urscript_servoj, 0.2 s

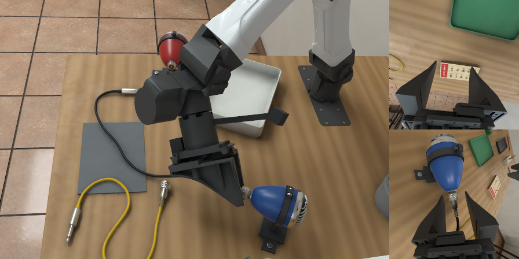R joints 29 25 103 35 42 50, 323 12 73, -19 74 -64, 33 67 67, 48. L joints 0 26 75 80 89 1, 398 294 112, -2 -2 -100, -2 100 -2, 75. Camera 493 394 663, -14 -66 -74, -99 11 9
servoj([0.4976, 0.4410, 1.8050, 0.6105, 0.7348, 0.8770]) # right
rq_move(93) # right
servoj([0.0042, 0.4455, 1.3151, 1.3979, 1.5461, 0.0188]) # left
rq_move(0) # left

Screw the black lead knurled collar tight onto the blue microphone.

servoj([0.4652, 0.3952, 2.0395, 0.1503, 0.5647, 0.9379]) # right
